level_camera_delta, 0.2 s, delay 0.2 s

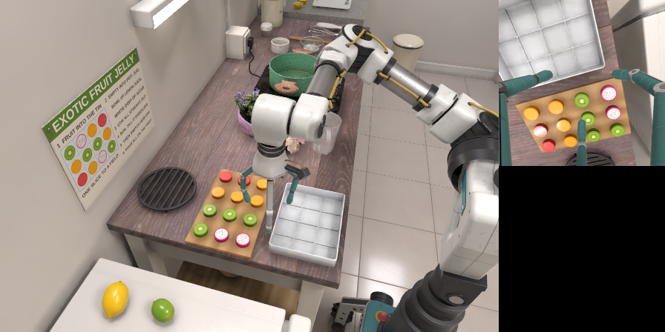R 47 704 574, 1 100 0, -89 1 -46, 110, tips 0 -60 200, 54 31 200, -54 31 200. Base. Camera 808, 0 69 72, 100 0 0

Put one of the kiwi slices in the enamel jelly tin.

R455540532500527501466t500519500i484490500m516490500 B500500500
